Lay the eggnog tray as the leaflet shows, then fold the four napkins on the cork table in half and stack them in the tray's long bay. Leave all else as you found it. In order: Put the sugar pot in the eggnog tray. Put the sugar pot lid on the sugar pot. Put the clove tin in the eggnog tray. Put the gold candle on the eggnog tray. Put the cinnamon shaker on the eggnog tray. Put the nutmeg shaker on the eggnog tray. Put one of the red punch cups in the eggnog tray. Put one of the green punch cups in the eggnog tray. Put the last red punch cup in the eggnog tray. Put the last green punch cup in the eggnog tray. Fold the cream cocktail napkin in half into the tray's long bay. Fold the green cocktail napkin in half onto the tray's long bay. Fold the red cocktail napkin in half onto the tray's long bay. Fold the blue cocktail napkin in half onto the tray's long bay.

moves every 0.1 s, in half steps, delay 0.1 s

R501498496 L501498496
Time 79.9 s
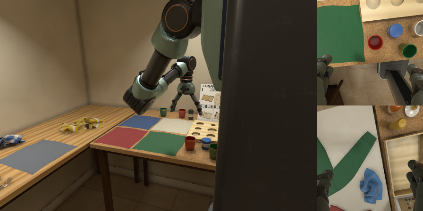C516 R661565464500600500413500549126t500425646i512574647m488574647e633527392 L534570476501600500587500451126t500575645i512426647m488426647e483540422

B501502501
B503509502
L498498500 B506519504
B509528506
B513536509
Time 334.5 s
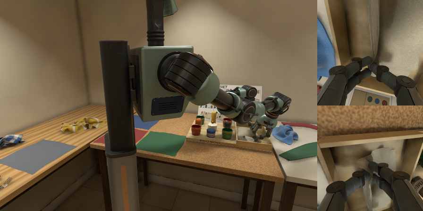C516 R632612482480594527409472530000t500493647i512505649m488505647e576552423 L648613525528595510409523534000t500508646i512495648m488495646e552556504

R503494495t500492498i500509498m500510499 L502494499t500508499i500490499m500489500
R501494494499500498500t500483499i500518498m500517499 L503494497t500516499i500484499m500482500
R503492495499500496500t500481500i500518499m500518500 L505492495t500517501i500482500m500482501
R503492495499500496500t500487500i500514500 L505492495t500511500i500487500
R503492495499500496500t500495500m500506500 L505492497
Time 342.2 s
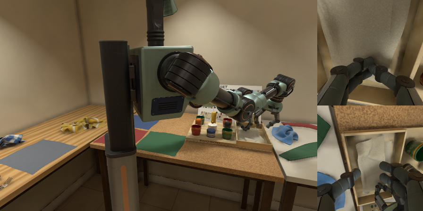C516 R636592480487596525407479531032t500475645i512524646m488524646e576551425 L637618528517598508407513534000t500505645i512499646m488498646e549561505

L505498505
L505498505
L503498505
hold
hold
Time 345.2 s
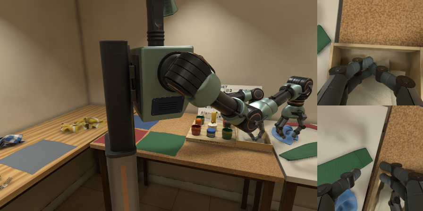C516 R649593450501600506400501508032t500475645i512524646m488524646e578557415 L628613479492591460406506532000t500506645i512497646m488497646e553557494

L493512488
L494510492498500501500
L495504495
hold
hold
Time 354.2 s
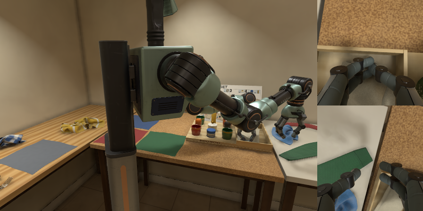C516 R649593450501600506400501508032t500475645i512524646m488524646e579557415 L618617481492590458406506532000t500505645i512499646m488498646e544568493

hold
L493500502
L495492503
L499482504
L504468509
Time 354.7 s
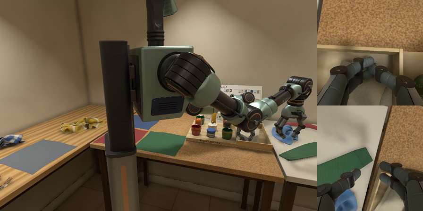C516 R649593451501600506400501508032t500475645i512524646m488524646e579557415 L617616482491590458406506532000t500505645i512499646m488498646e543569493

L509460515502500499500
L514458520506498500500
L517458523508496500500t500497499i500501499m500501499
L518464525511496499500t500499500i500499500m500499500
L522468528515496500500
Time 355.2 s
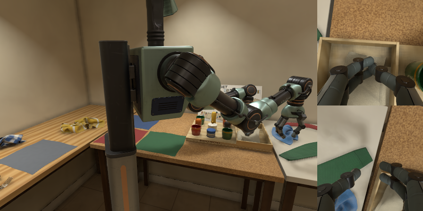C516 R649593451501600506400501508032t500475645i512524646m488524646e579557415 L621606487492592462405505531000t500505645i512498646m488498646e547565495

L522470528515496500500
L520472526513496499500m500501499
L517476523513496499500
L514478520511496499500
L509484513506498500500
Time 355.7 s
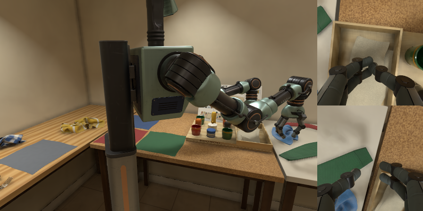C516 R649593451501600506400501508032t500475645i512524646m488524646e578557415 L627600494494596473404502528000t500506645i512497646m488497646e552557497

L506490510504498499500i500501499
L501494504
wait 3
Lt500498499
hold
Lm500502499
L498496500
R498490500e504488499 L498490500e505484503
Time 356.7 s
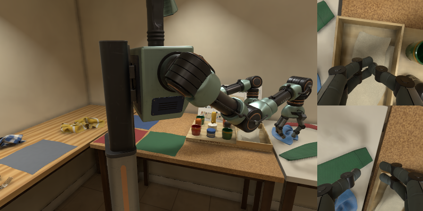C516 R649593451501600506400501508032t500475645i512524646m488524646e578557415 L629598496495597476404501526000t500505645i512497646m488497646e554555498

R498476500e504472499 L498476500e503470503
R498462500e504458499 L496462499e503458503
R496456499e504454499 L496456499e503452503
R496460499e504460499 L496462499e503456503
R496476499e504474499 L496478499e503472503
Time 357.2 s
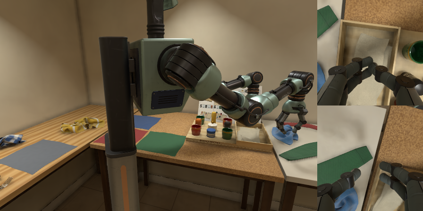C516 R649586451501600506400501508032t500475645i512524646m488524646e579550415 L629591496495597476404501526000t500505645i512497646m488497646e554548498

R498494500
L498498500
hold
hold
hold
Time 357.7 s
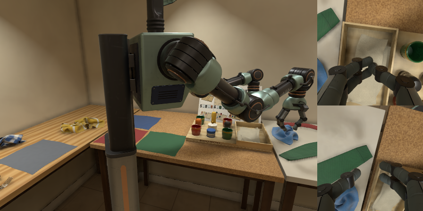C516 R650584451501600506400501508032t500475645i512524646m488524646e579547415 L629589496495597476404501526000t500505645i512497646m488497646e554546498

B498499503
B494497510
B489494519
B483491529
B477488539
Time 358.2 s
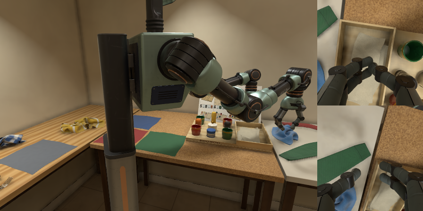C516 R647584454501600506400501505032t500475645i512524646m488524646e577547416 L625589498495597475403501524000t500505645i512497646m488497646e550546498

B473485547
B468482556
B465480561
B462478567
B460476572
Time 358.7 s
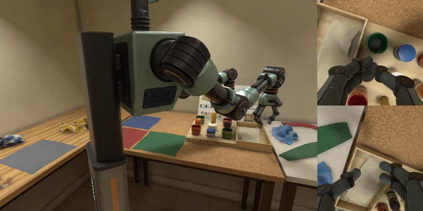C516 R628584470500600506401501486032t500475645i512524646m488524646e567547420 L598589510500597475400501505000t500505645i512497646m488497646e525546495

B457474578
R497496495 B456474579
B455473579
B455473579
B456474579
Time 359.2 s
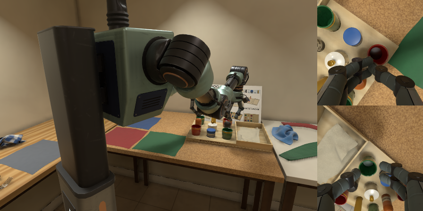C516 R594583488498600505409501458032t500475645i512524646m488524646e550547422 L554589517507597476403502476000t500505645i512497646m488497646e488546482

B457474578
B459475574
B462477568
B466480561
B469482556
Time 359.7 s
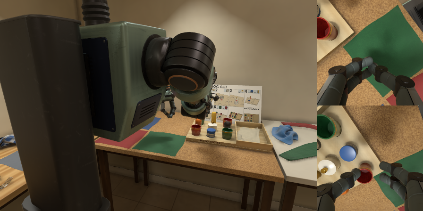C516 R558583494497600505424501435032t500475645i512524646m488524646e534547420 L511588512514597479414502450000t500505645i512497646m488497646e458546460

B473485549
B477488540
B483491530
B488494521
B493496512
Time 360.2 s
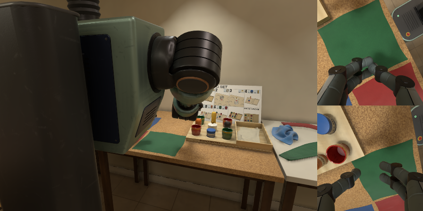C516 R536583494496600504437501423032t500475645i512524646m488524646e525547416 L487588503517597482423502436000t500505645i512497646m488497646e443545443

hold
hold
hold
hold
hold
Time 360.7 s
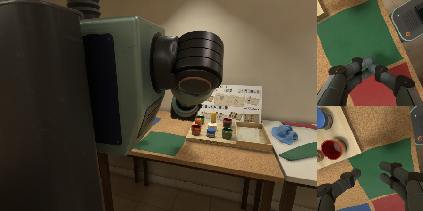C516 R534584494496600504438501421032t500475645i512524646m488524646e524547415 L484589502517597482425501434000t500505645i512497646m488497646e442545440

hold
hold
hold
R497508497500496500500t500495500i500505500m500505500 L496508501501492502500
R491518494500492500500t500493500i500506500m500507500 L493516504504484507500t500505501i500495501m500495501
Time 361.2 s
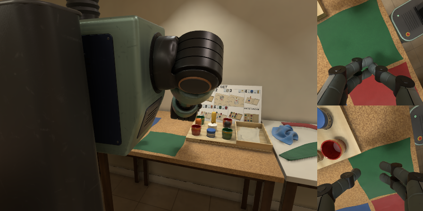C516 R534584494496600504438501421032t500475645i512524646m488524646e524547415 L484589502517597482425501434000t500505645i512497646m488497646e442546440

R486532490499486498500t500494500i500506500m500506500 L490526506508476510500t500515501i500487501m500487501
R484540488499482498500 L492530508507472512500t500520501i500474501m500474501
R483548487497480497500 L490534508507470514500t500521500i500478500m500478500
R483550487497480497500 L490534508509470515500t500515500i500483500m500483500
R482552489499480498500 L490538508509468513500
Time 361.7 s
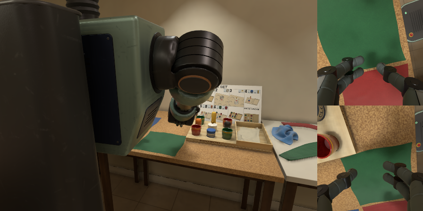C516 R530593492497600502449500414045t500469645i512530647m488530646e521550413 L482596504511599490441499419028t500523646i512477647m488477647e442548438

R486552490499480498500 L492538506509470513500
R488554491499482498500 L493544504507474512500
R489552493499488498500 L495548505506480510500
R493552494500494500500 L495548503505488505500
R497546497 L496544501502494500500
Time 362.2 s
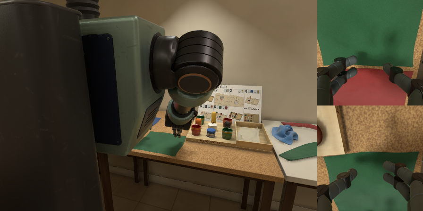C516 R527608490499600499464499407045t500468645i512531647m488530646e519553411 L480608507501600499463499407045t500532646i512470647m488470647e443549436

R499538496 L496538499
R499528498 L498528500
R499520498 L499520498
R499514498 L499512496
L499504496
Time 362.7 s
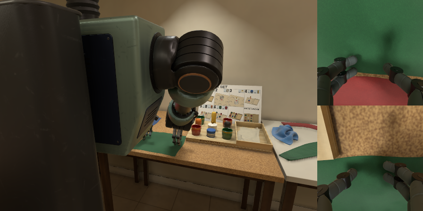C516 R526618490499600500465499406045t500468645i512531647m488530646e519554410 L479618508501600499466499406045t500532646i512470647m488470647e443548438

R501500496
L499498498
hold
hold
R499502498 L497500497
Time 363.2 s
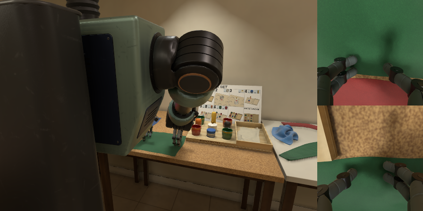C516 R526619490499600500465499406045t500468645i512531647m488530646e519554410 L480619508501600499465500406045t500532646i512470647m488470647e443548438

R499506498 L497504495
R500506498 L499506496
R501504496 L499506496
R499502496 L499502498
R499502496
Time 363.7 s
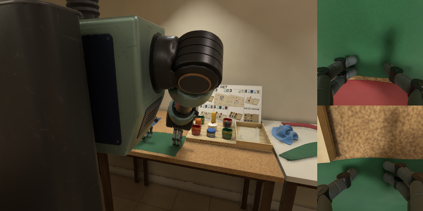C516 R526621490499600500465499406045t500468645i512531647m488530646e520554411 L479621508501600499465500406045t500532646i512470647m488470647e443548438

R499500498 L499500496
hold
hold
R499500498498500500500 L497500495502500500500m500499500
hold
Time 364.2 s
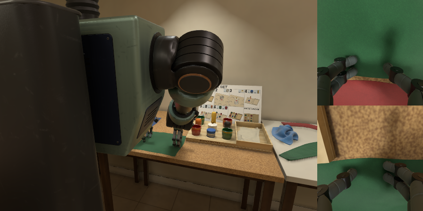C516 R526621490499600500465499406045t500468645i512530646m488530646e520553411 L480621508501600500465500406045t500532646i512470647m488470647e443547438

L497500495502500499500
hold
hold
Lt500501500
Rt500504500i500496500m500496500 Lt500496500i500505500m500504500
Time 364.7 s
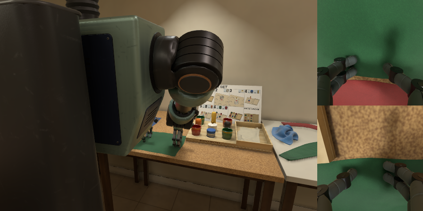C516 R526621490499600499464499407045t500469645i512531646m488530646e520553411 L479621507501600501466502406045t500531646i512469647m488469647e442550436

Ri500495500m500495500 L499500498t500495500m500505500
Rt500505500 Li500506500
Rt500505500i500495500m500495500 Lt500494500i500506500m500505500
Rt500505500i500495500m500496500 Lt500494500i500506500m500505500
Rt500505500m500496500 Lt500494500i500506500m500505500
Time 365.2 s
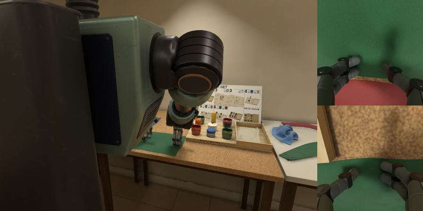C516 R526621490499600499465499407036t500472646i512525646m488525646e520553411 L479621507501600501466501406037t500529646i512476647m488474647e442550437

Rt500505500i500495500m500496500 Lt500493499i500506500m500505500
Rt500506500i500495500m500496500 Lt500493499i500506500m500505500
Rm500496500 Lt500493499i500506500m500505500
Rt500506499i500495500m500496500 Lt500494500i500506500m500505500
Rt500501499i500495500m500496500 Lt500494500i500506500m500505500
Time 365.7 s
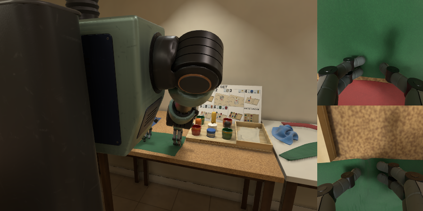C516 R526621490499600500465499407027t500476646i512519646m488519646e520553411 L479621507501600501466501406024t500524646i512484647m488481647e442549437

Rm500496500 Lt500494500i500506500m500505500
Ri500495500m500496500 Lt500493499i500506499m500505500
Ri500495500m500496500 Lt500492499i500506500m500505500
Rt500500501i500495500m500496500 Lt500492499i500506500m500505500
Ri500495500m500496500 Li500505500m500505500
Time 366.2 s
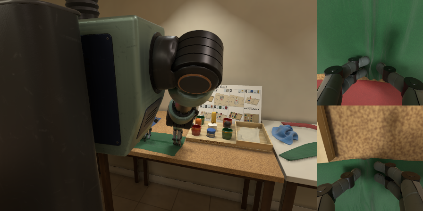C516 R526621490499600499465499407022t500475645i512514647m488514646e520553411 L479621507501600501466501406012t500519646i512492647m488488647e442550437

Ri500494500m500496500 Lt500493500i500506500m500505500
Rt500500499i500494499m500495500 Lt500494500i500506500m500506500
Ri500498499 Lt500494499i500505499m500506499
Rm500495500 Lt500492499m500506500
Rm500495500 Lm500506500
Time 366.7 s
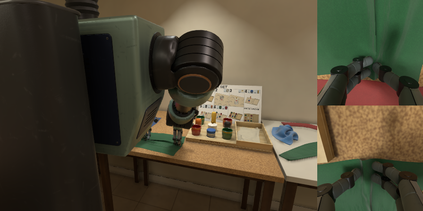C516 R526621489499600499465498407017t500476645i512511647m488508646e520553411 L479621507501600501466502406000t500512646i512497648m488495647e442550437

Rt500499500m500495500 Lt500496498i500504498m500502499
Ri500499500m500495500 Lt500491496i500507497m500504497
R502500500500500500500m500499500 Lt500489495i500509496m500506496
Rt500503499i500497499m500496498
Rt500507499i500495498m500494497
Ri500495498
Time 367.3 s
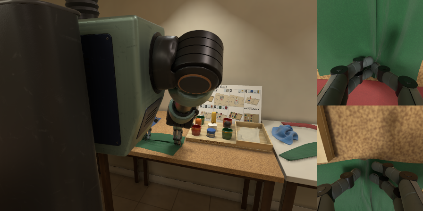C516 R526621489499600498465498406016t500475645i512511646m488505647e520552412 L479621507501600501466502406000t500510646i512498647m488498646e442550437

Rt500506499m500495498 Lm500505498
Rt500504499i500497499m500496499
Rt500504499i500497499
Ri500497500
Rm500498500
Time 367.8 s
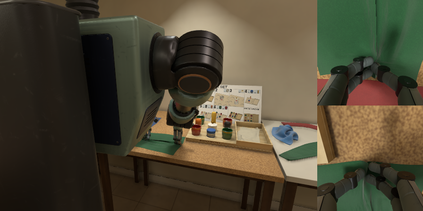C516 R526622490499600499465498406002t500483644i512505644m488498645e520552412 L479621508501600501466502406000t500510646i512498647m488498646e442550437

Ri500498500m500497499
Rt500502500i500498500
Rt500503500
Rm500497499
R500496498t500503499i500498500 L501500496
Rt500503499
R500496498t500504499
Ri500498499 L499498496
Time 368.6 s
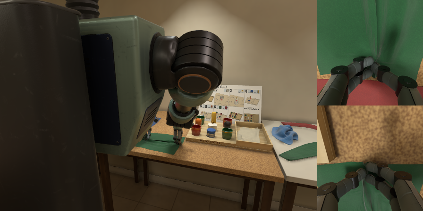C516 R526621490499600499465498406000t500484644i512502645m488498645e520552412 L479621508501600501466502406000t500510646i512498647m488498646e442550437

R500496498
hold
R499496496
hold
hold
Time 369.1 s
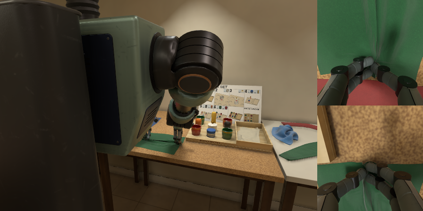C516 R526621490499600499465498406000t500485644i512501645m488498645e520553411 L479621508501600501466502406000t500509646i512498647m488498646e442550436

hold
R500492498 L499492498
R500486498 L499486498
R499482498 L500484498
R499484496 L499482496
R499482496 L499480498
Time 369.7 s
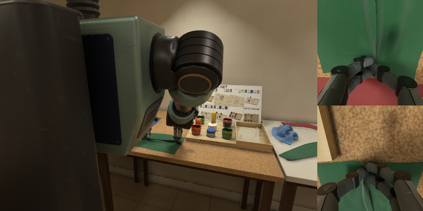C516 R526619490499600499465498406000t500485644i512501645m488498645e520553411 L479619508501600501466502406000t500509646i512498647m488498646e443550436

R499482496 L499482498
R500484498 L499482498
R500486498 L499486496
L499492498
hold
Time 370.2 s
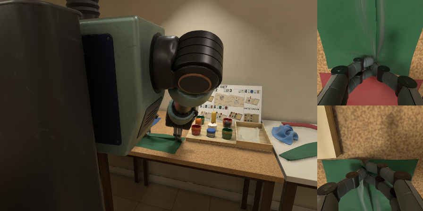C516 R526615490499600498465498406000t500485644i512501645m488498645e519553411 L479615507501600501466502406000t500509646i512498647m488498646e443551435

R499498496 L499496498
hold
hold
R499490498 L499492496
R499484498 L499484498
R500478498 L499478498
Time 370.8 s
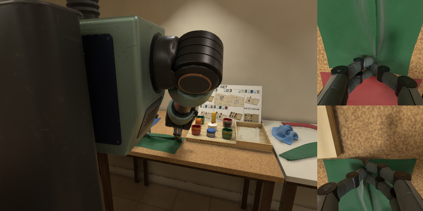C516 R526614490499600499465498406000t500485644i512501645m488498645e519553411 L479614508501600501466502406000t500509646i512498647m488498646e443551435

R500474498 L500474498
R500470500 L500470498
R498468500 L500468498
R498468500 L500468498
R500468498 L500468498
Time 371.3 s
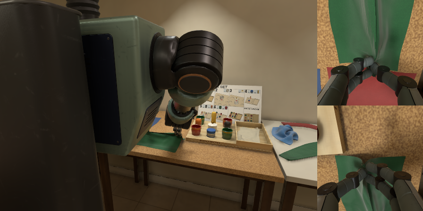C516 R526608490499600499465498406000t500485644i512501645m488498645e519553411 L480607508501600501466502406000t500509646i512498647m488498646e443551435

R500466498 L500466498
R500466500 L500468498
R500468500 L500468500
R499470498 L500468500
R499470498 L500468498
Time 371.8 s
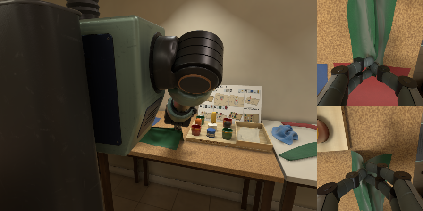C516 R526599491499600499465498406000t500485644i512501645m488498645e518551413 L480599508501600501466502406000t500509646i512498647m488498646e444549436

R500468500 L500468498
R500470498 L499470498
R499474498 L499474498
R499476498 L500476498
R500478500 L500480498
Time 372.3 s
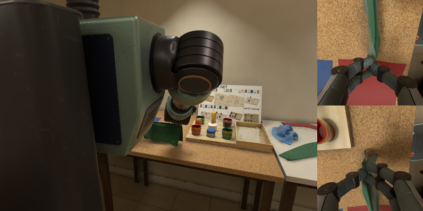C516 R526592491499600499465498406000t500485644i512501645m488498645e518549414 L480592508501600501466502406000t500509646i512499647m488498646e445548436

R500484500 L499484498
R499488498 L499488498
hold
L499496498
hold
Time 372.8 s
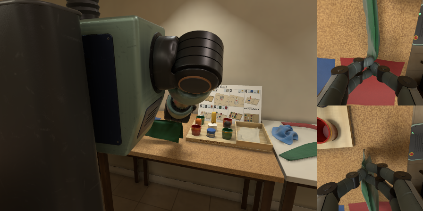C516 R526588491499600499465498407000t500485644i512501645m488498645e518548415 L480588508501600501466502406000t500509646i512499647m488498646e446546437

hold
hold
hold
hold
hold
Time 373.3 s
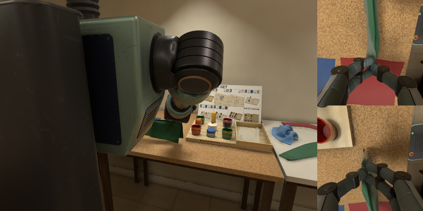C516 R526588491499600499465498406000t500485644i512501645m488498645e518548415 L480588508501600501466502406000t500509646i512499647m488498646e445546437

hold
hold
hold
hold
hold
hold
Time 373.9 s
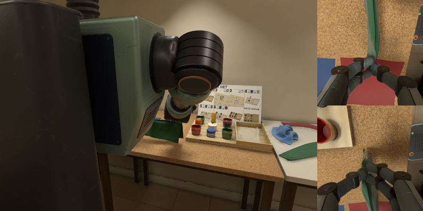C516 R526588491499600499465498406000t500485644i512501645m488498645e518548415 L480588508501600501466502406000t500509646i512499647m488498646e445546437

hold
hold
R495500497
R491502496 L495496497
R487506495502500500500 L493496496498500501500
R484510496 L490498498
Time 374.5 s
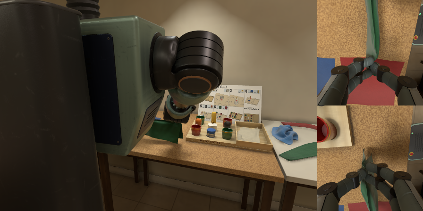C516 R525589491499600499465498406000t500485644i512501645m488498645e517548414 L480588508501600501466501406000t500509646i512499647m488498646e445547437

R489514501502500499500 L488498497
R499516506 L488500499
R504516509504500499500 L495500503
R505512512506500500500 L503502505
R505512514507500498500 L505502505
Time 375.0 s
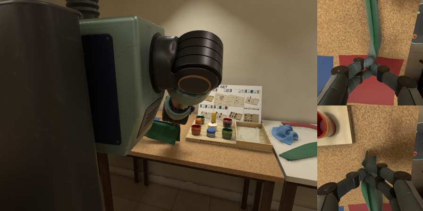C516 R524593493499600502465501406000t500485644i512501645m488498645e516549414 L478589509500600500466500406000t500509646i512499647m488498646e444547438

R505510514507500498500 L503502505
R505510514507500498500 L503500505502500499500
R505510514507500498500 L503500503504500499500
R503508511 L501500502
R504508509505500497500 L501500502502500499500
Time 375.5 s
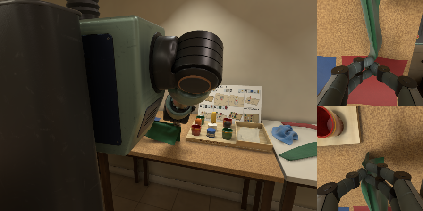C516 R525597498501600507465507407000t500485644i512501645m488498645e517549414 L479590511501600502466502406000t500509646i512499647m488498646e444545439

R502506507
R501504504504500499500 L500498500
L500498500
hold
hold
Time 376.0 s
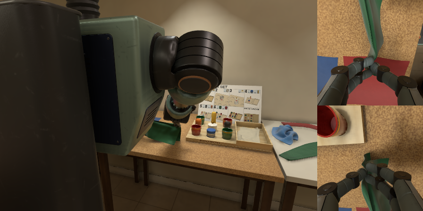C516 R526598500503599510465510407000t500485644i512501645m488498645e517548414 L479590512501600502466503406000t500509646i512499647m488498646e444544439

hold
hold
hold
hold
hold
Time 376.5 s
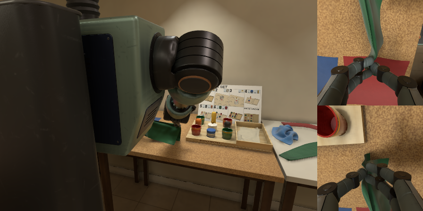C516 R526598500503599510465510407000t500485644i512501645m488498645e517548414 L479590512501600502466503406000t500509646i512499647m488498646e444544439

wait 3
R498498493498500501500 L498498493
R497498489496500501500
R496498483493500502500 L498498491
R493498480491500504500 L497498489498502501500
R493498478491500504500 L497498489
R493498478491500504500 L497498489498500501500
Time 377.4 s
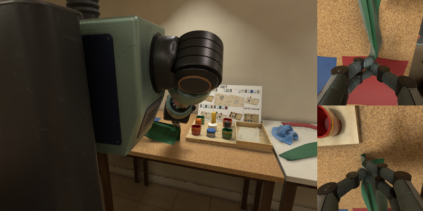C516 R525599497501600505465505407000t500485644i512501645m488498645e518548414 L479590511501600502465502406000t500509646i512499647m488498646e444546439

R493500478491500504500 L497500489
R493500478491500502500 L499502489498500500500
R493504480491500502500 L498502491
R492508482491500502500 L498502491
R495510486493500502500 L498502493
